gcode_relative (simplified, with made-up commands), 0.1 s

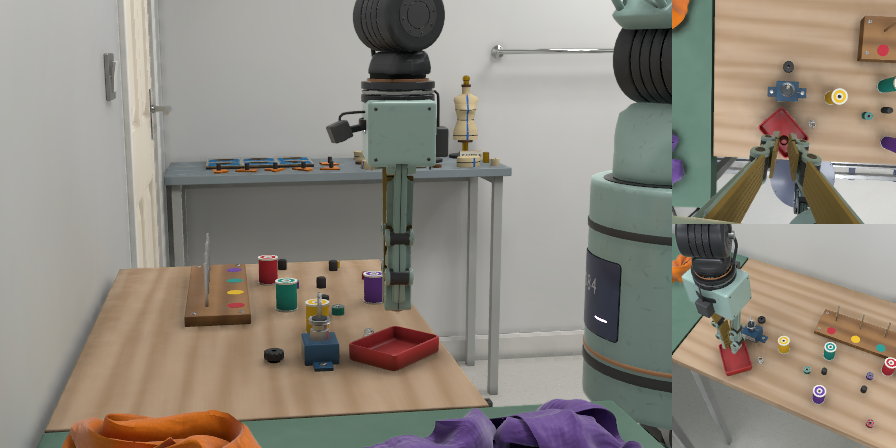R 476 167 89, 0 0 -100, -9 -100 0, 16. Camera 683 1279 389, -11 -98 -19, -99 12 -1

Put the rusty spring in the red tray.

G91 G1 X0.0 Y-0.1 Z0.0 A0.0 B0.0 C0.0 S13.8
